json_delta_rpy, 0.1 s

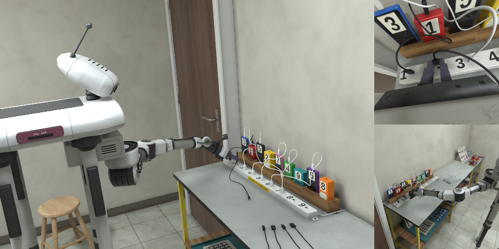R 930 423 69, 81 1 -59, 0 -100 -1, 16. Base. Camera 29 -1390 822, 32 91 -26, 93 -35 -10

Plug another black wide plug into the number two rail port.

{"arm": {"position": {"x": -0.5, "y": -0.8, "z": -1.2}, "grip": 0.00}}
